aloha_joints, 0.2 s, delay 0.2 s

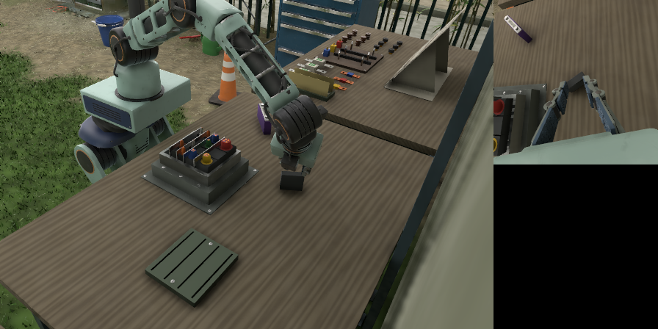R joints 17 55 -4 60 32 89 -125, 592 -51 98, -17 57 -80, 98 15 -10, 34. Torso joints 336. Base. Camera 852 -767 660, -39 70 -60, 85 52 5
[0.295, 0.957, -0.078, 1.056, 0.563, 1.559, -2.176, 0.25, 0.336, 0.000, 0.000, 0.000]

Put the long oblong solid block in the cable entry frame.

[0.188, 0.812, -0.184, 1.278, 0.589, 1.361, -1.944, 0.25, 0.337, 0.000, 0.000, 0.000]
